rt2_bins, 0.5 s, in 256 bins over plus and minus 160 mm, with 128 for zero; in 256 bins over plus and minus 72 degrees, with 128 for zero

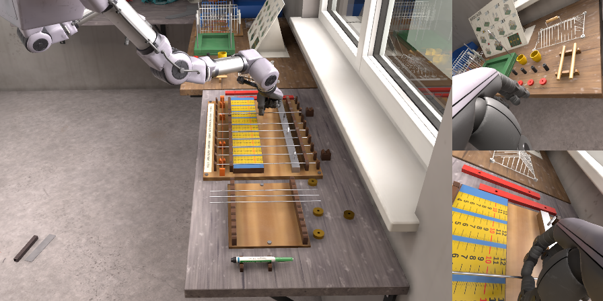R 614 -227 34, -7 8 -99, 91 42 -4, 0, tips 16 39 108, 21 50 110, 5 44 66, -12 42 59, -28 39 54. L 487 386 190, 0 0 -100, -100 0 0, 96, tips 15 12 123, 26 -105 124, 5 -106 125, -16 -106 122, -40 -102 103. Base. Camera -363 -1188 743, 54 65 -53, 76 -65 -1

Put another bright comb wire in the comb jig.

0 128 128 116 128 129 128 255 128 127 128 128 129 128 128 128 129 128 128 128 128 128 128 128 128 128 128 128 128 0 128 128 128 128 128 128 128 128 128 128 128 128 128 128 128 128 128 128
